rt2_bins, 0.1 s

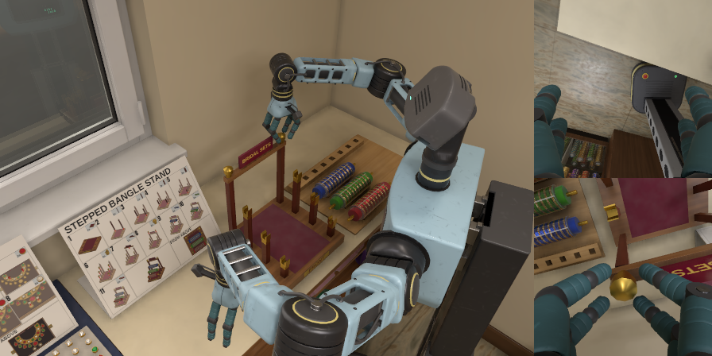R 509 -273 323, 0 0 -100, 54 84 0, 24, tips 19 -18 131, 19 22 131, -19 18 131, -19 -22 131. L 367 300 256, 0 0 -100, 0 -100 0, 112, tips 19 66 131, 19 -66 131, -19 -66 131, -19 66 131. Base. Camera 50 791 1174, 32 -67 -66, -90 -43 0

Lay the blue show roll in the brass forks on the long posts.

0 128 128 128 128 128 128 207 128 128 128 128 127 128 128 128 128 128 128 128 128 128 128 128 128 128 0 128 128 128 128 128 128 128 128 128 128 128 128 128 128 128
